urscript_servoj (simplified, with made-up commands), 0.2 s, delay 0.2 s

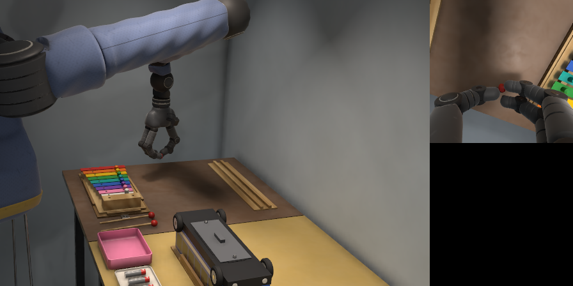R joints 104 12 -116 94 -66 12 0, 765 56 76, 0 0 -100, -99 15 0, 3, tips 0 -14 158, 15 14 160, -15 9 159. Torso joints 651. Base. Camera -525 -1239 719, 74 60 -31, 65 -76 6
servoj([1.8139, 0.2017, -2.0210, 1.6424, -1.1559, 0.2040, 0.0067])
rq_move(250)
set_thumb([0.000, -0.014, 0.158])
set_index([0.015, 0.014, 0.160])
set_middle([-0.015, 0.009, 0.159])
set_torso([0.651])
set_base([0.000, 0.000, 0.0000])

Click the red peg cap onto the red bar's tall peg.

servoj([1.7950, 0.1045, -1.9549, 1.7224, -1.1859, 0.1669, 0.1825])
rq_move(255)
set_thumb([0.000, -0.013, 0.157])
set_index([0.015, 0.010, 0.158])
set_middle([-0.015, 0.010, 0.159])
set_base([0.000, 0.000, -0.0003])
